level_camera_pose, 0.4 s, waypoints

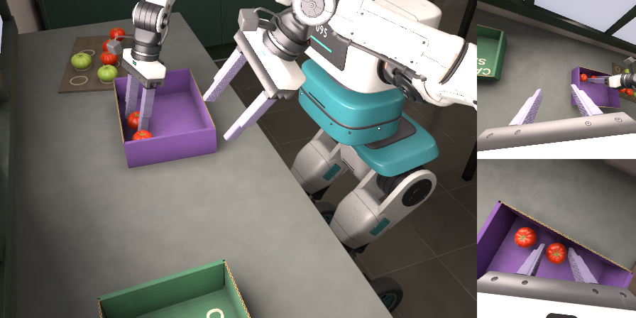R -254 646 937, -22 96 -16, -59 0 81, 61. L -29 449 671, -55 83 12, -44 -41 80, 75. Base. Camera 673, 0 63 77, 100 0 0
R436661484478596484441500581061 L493612418445583512456459580075 B500500500

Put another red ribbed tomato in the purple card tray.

R436644486477596484441500581061
